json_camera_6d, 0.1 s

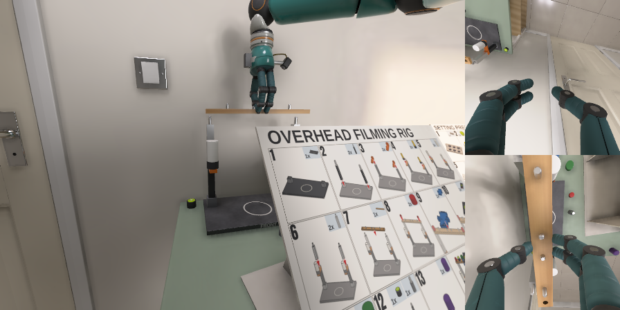R 75 -132 474, 0 97 23, 23 23 -95, 26, tips 0 -22 145, 12 21 146, -12 21 146. L -336 -302 184, -15 82 55, -93 7 -35, 28, tips 0 23 145, 12 -22 147, -12 -22 147. Base. Head -46 11. Camera 269, 0 -98 -18
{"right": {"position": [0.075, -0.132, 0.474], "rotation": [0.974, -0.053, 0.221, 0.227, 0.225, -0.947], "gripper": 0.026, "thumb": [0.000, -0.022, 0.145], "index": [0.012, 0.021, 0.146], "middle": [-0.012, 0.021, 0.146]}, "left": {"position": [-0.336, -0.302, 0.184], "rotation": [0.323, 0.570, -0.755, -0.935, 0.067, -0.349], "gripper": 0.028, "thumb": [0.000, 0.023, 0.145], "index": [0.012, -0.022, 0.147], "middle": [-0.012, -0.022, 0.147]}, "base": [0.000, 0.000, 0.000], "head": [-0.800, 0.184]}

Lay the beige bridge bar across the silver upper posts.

{"right": {"position": [0.074, -0.132, 0.478], "rotation": [0.974, -0.053, 0.222, 0.228, 0.226, -0.947], "gripper": 0.012, "thumb": [0.000, -0.005, 0.138], "index": [0.012, 0.007, 0.141], "middle": [-0.012, 0.007, 0.141]}, "left": {"position": [-0.336, -0.302, 0.184], "rotation": [0.323, 0.570, -0.755, -0.935, 0.067, -0.349], "gripper": 0.028, "thumb": [0.000, 0.023, 0.145], "index": [0.012, -0.022, 0.147], "middle": [-0.012, -0.022, 0.147]}, "base": [0.000, 0.000, 0.000], "head": [-0.798, 0.185]}
